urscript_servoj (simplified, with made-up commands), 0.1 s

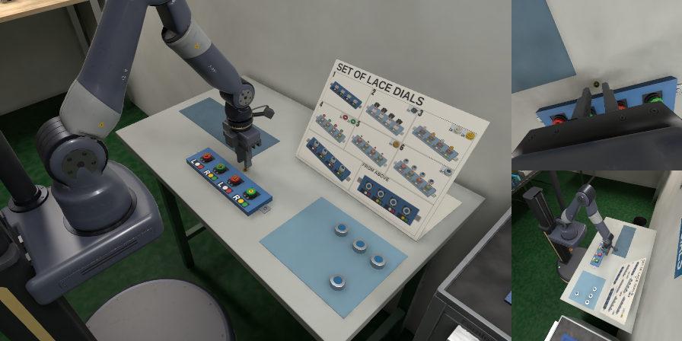R joints 3 45 102 1 33 -5, 457 -20 38, 0 1 -100, 1 -100 -1, 23. Torso joints 525. Base. Camera -6 -703 710, 45 61 -65, 77 -63 -6
servoj([0.0564, 0.7879, 1.7723, 0.0195, 0.5774, -0.0870])
rq_move(201)
set_torso([0.525])
set_base([0.000, 0.000, 0.0000])

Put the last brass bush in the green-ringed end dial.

servoj([0.0559, 0.7944, 1.7706, 0.0197, 0.5725, -0.0867])
set_base([0.000, 0.000, -0.0001])
